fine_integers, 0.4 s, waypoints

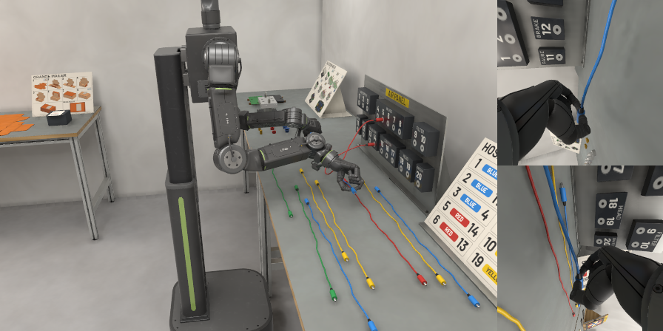R 466 -356 70, 4 -73 -68, 100 -1 7, 4, tips 14 26 90, 15 48 92, 5 38 53, -8 35 47, -18 35 43. L 467 225 70, 5 72 -69, -100 0 -7, 3, tips 14 -27 90, 15 -48 92, 6 -37 53, -9 -35 48, -18 -35 43. Base. Camera 33 -1560 687, 7 92 -38, 99 -10 -5
46618,-35648,6963,17519,16842,-6862,359,1416,2640,9050,1531,4756,9179,546,3761,5327,-838,3542,4747,-1824,3499,4326,46731,22474,6986,-17463,16983,6768,349,1430,-2651,9026,1531,-4772,9192,551,-3747,5303,-868,-3500,4766,-1819,-3493,4314,0,0,0

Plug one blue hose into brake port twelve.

38369,-34907,10308,17536,16790,-6941,3,1515,3536,8644,1734,3857,8678,546,3758,5239,-816,3554,4694,-1789,3487,4345,38350,21885,10365,-17483,16854,6922,0,1549,-3444,8625,1733,-3969,8690,551,-3758,5318,-889,-3517,4754,-1788,-3496,4293,26,-3,0
